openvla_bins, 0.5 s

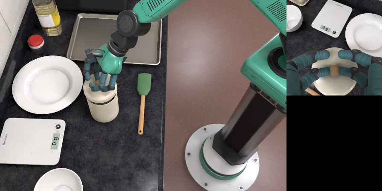R -160 -38 951, -54 63 56, -44 -78 45, 13, tips 18 -15 130, 18 14 131, -18 15 131, -18 -15 131. Camera 1002, 2 -51 -86

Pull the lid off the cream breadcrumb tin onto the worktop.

145 175 99 129 106 91 26 128 128 128 128 128 128 128 128 128 128 129 127
